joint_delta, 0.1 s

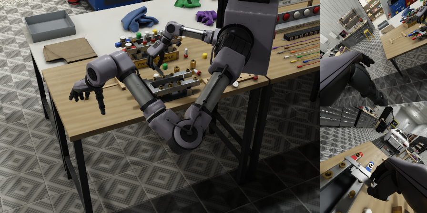R joints 3 32 95 59 -68 -45, 474 -376 133, 3 2 -100, 72 70 4, 17, tips 15 30 124, 22 62 125, 5 62 125, -12 42 56, -28 39 51. L joints 23 62 119 80 -87 -3, 480 400 458, 0 0 -100, -82 57 0, 96, tips 15 12 123, 26 -105 124, 5 -106 125, -16 -106 122, -40 -102 103. Torso joints 704. Base. Camera -44 1451 1335, 21 -76 -61, -97 -26 -1

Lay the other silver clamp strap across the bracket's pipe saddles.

R502498499497498500486t502516495i499491497m500493497r500500500l500500501 L502499498500501498500t500500500 B461493463
